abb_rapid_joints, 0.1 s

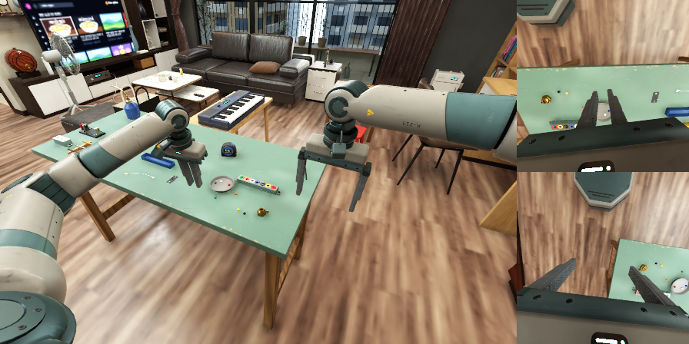R joints 101 4 -99 80 -77 84 -105, 617 82 1016, 0 0 -100, 0 100 0, 128. L joints 48 62 -37 98 69 -100 31, 595 508 927, 13 2 -99, -12 99 0, 22. Torso joints 709. Camera 134 41 1448, 71 35 -61, 44 -90 0
T_ROB_R: MoveAbsJ [101.4,3.8,-98.9,79.9,-77.5,84.1,-105.4], vmax, fine, tool0;
T_ROB_R: g_MoveTo 128.0;
T_ROB_L: MoveAbsJ [48.3,62.4,-37.0,98.5,69.4,-99.9,31.1], vmax, fine, tool0;
T_ROB_L: g_MoveTo 22.4;
Set_torso [709.4];

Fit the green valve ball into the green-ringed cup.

T_ROB_R: MoveAbsJ [101.4,3.8,-98.9,80.0,-77.5,84.1,-105.3], vmax, fine, tool0;
T_ROB_L: MoveAbsJ [48.1,56.8,-39.0,92.6,62.7,-94.8,30.8], vmax, fine, tool0;
